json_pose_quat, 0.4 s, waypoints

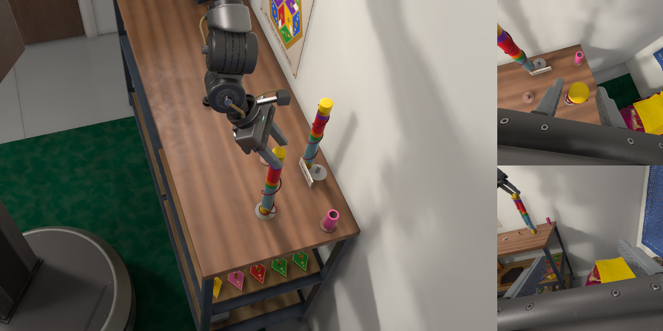R 334 -367 165, 83 55 -13, 56 -83 2, 110. L 620 249 271, 61 4 -79, 7 -100 0, 50. Base. Camera 663 -407 1218, -8 53 -84, 96 28 8
{"right": {"position": [0.334, -0.367, 0.165], "rotation": [0.183, -0.717, -0.227, -0.633], "gripper": 0.110}, "left": {"position": [0.620, 0.249, 0.271], "rotation": [0.010, -0.946, -0.035, -0.322], "gripper": 0.050}, "base": [0.000, 0.000, 0.000]}

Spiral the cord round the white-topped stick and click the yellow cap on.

{"right": {"position": [0.334, -0.366, 0.165]}, "left": {"position": [0.596, 0.249, 0.272], "rotation": [0.012, -0.947, -0.037, -0.320], "gripper": 0.059}, "base": [0.000, 0.000, 0.001]}
